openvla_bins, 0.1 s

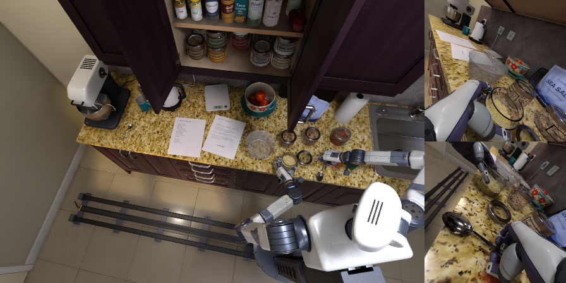R 685 132 1429, 6 42 91, -87 -43 25, 10, tips 17 29 107, 18 65 107, 6 43 74, -10 40 66, -21 39 60. L 448 126 1383, 50 -54 68, 85 45 -27, 86, tips 15 4 124, 21 -97 125, 4 -97 125, -13 -93 122, -27 -94 108. Base. Camera 1389, -6 -42 -91

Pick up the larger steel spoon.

128 128 128 128 128 128 7 128 128 128 128 128 128 128 128 128 128 128 128 128 128 128 128 128 128 128 128 128 189 128 128 128 128 128 128 128 128 128 128 128 128 128 128 128 128 128 128
